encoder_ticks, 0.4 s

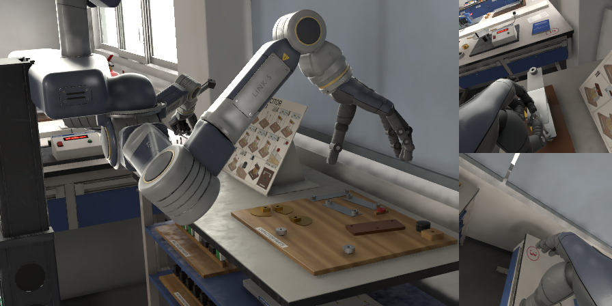R joints 90 91 -48 93 82 -96 14, 401 -490 360, 0 0 -100, 97 -26 0, 96, tips 15 -12 123, 21 106 124, 4 106 125, -13 107 122, -28 104 102. L joints 57 66 -36 47 4 -78 77, 524 704 146, 32 7 -95, 21 -98 0, 5, tips 18 -32 107, 19 -60 108, 7 -45 63, -10 -43 56, -22 -42 51. Torso joints 616. Base. Camera -241 -1439 651, 37 90 -24, 92 -39 -5
3076,3080,1505,3101,2980,950,2205,96,15,-12,123,21,106,124,4,106,125,-13,107,122,-28,104,102,2697,2803,1641,2585,2092,1164,2926,5,18,-32,107,19,-60,108,7,-45,63,-10,-43,56,-22,-42,51,616,0,0,2048

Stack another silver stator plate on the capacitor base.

3077,3078,1504,3103,2979,952,2205,96,15,-12,123,21,106,124,4,106,125,-13,107,122,-28,104,102,2705,2799,1623,2583,2100,1176,2936,0,19,-39,103,19,-51,104,7,-45,63,-11,-43,56,-21,-42,51,617,0,0,2048
